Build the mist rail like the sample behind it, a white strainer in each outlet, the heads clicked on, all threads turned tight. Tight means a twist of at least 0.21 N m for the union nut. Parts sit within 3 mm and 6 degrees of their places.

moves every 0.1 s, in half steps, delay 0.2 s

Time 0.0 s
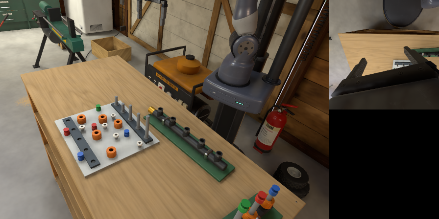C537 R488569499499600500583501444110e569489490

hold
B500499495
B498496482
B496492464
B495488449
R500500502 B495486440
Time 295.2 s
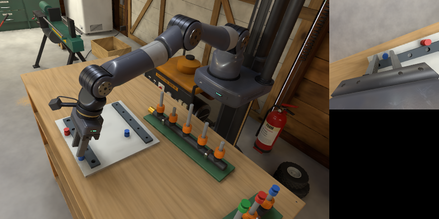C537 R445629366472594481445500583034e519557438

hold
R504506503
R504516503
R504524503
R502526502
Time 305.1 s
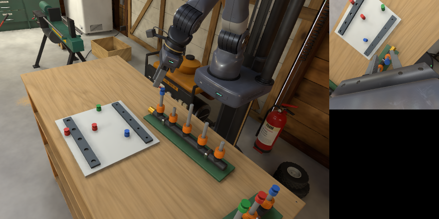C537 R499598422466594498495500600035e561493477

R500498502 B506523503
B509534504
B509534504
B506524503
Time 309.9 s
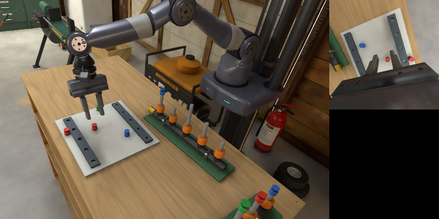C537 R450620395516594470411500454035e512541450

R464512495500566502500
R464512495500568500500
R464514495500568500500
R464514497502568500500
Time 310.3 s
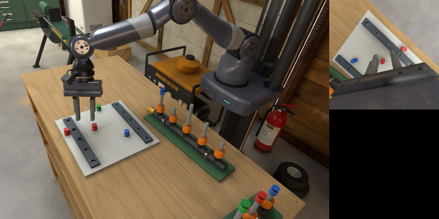C537 R442623393500594465400500502035e513540450

R464512497502568502500
R464510497500568502500
R466510497500564500500
R468510500500554500500
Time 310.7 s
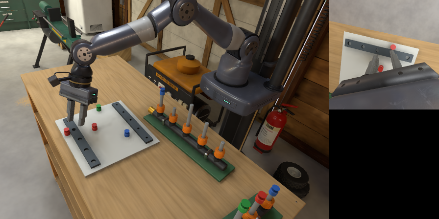C537 R434626393483594470414500551035e513541448

R474510500500542500500
R478508499500524502500
R484506498
R492502499
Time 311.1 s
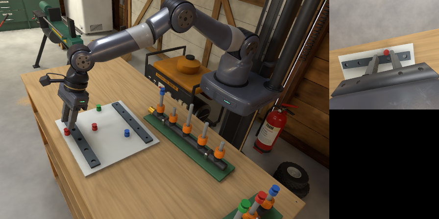C537 R427629392475594477434500575035e512547446

R498500502
hold
hold
hold
hold
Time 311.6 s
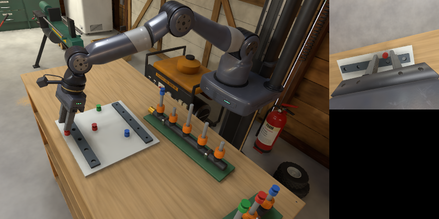C537 R426629392474594477434500575035e511549445

R502496500
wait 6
R500508502
R500518502
R500524502
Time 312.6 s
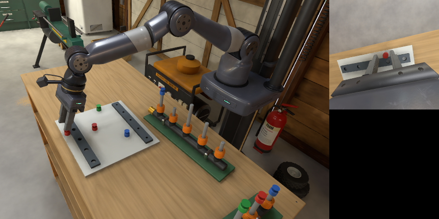C537 R426629392474594477434500575035e511549445

R502526502
R502524502
R502518500
R502510500
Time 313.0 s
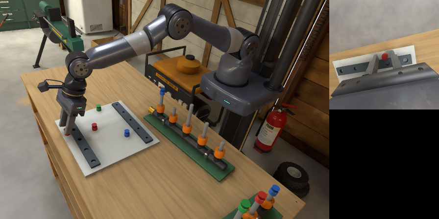C537 R426635392474594477434500575035e510552445

R502504500
hold
R500500502500500500465
hold
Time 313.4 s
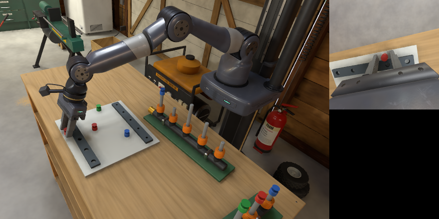C537 R426637392474594477434500575035e510553445

R502498502
hold
hold
hold
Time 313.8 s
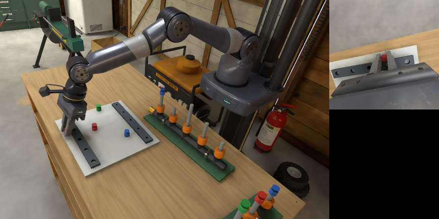C537 R426637392474594477434500575018e510553445

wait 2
R502480500
R508462503500498500500
R529448506500494500500
R551444511500492498500
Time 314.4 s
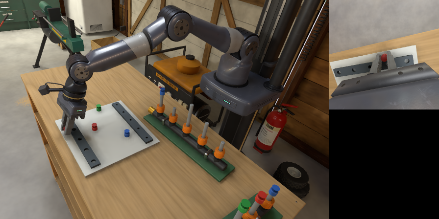C537 R426633392474594477433500574018e511550445

R573442514500492498500
R588448518500490500500
R596454519500488500500
R598462520500490498500
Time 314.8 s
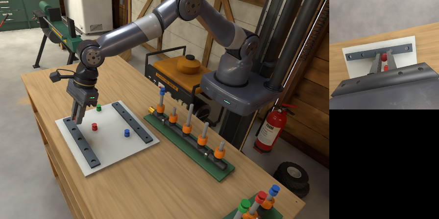C537 R441622394476594475428500570018e520530448

R600466520502490498500
R600468520502490500500
R600472522500490500500
R602476522500488498500
